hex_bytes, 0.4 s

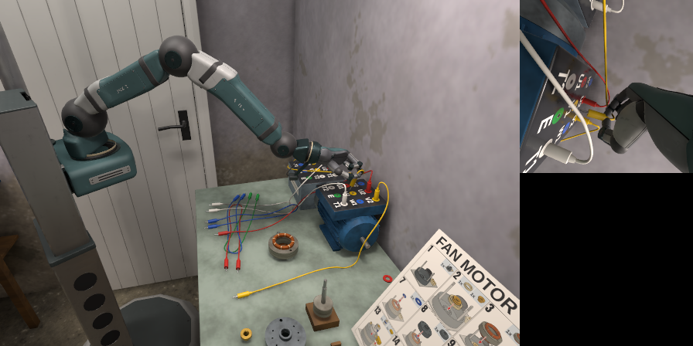R 270 439 745, 67 39 -63, 71 -8 70, 0, tips 16 39 105, 20 52 108, 6 45 62. Base. Camera 657, -2 49 87, 100 3 0

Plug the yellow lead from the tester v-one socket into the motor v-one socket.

86D7E380C80787A8ACFFF800800800800800800800800800800800800
